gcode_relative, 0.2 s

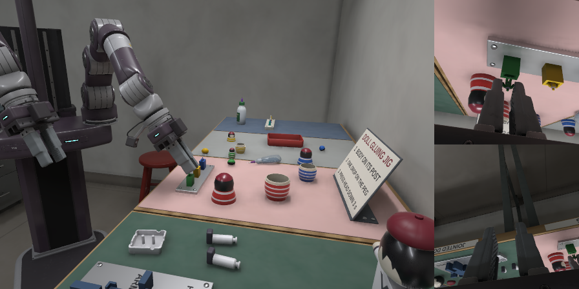R 534 0 101, 38 29 -88, -62 78 -1, 25. L 636 289 59, 43 41 -80, -70 71 -1, 13. Base. Camera 1230 -8 324, -81 51 -30, 53 85 1

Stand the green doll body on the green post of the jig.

T2 G91 G1 X0.8 Y1.3 Z-3.3 A0.0 B0.0 C0.0 S12.1
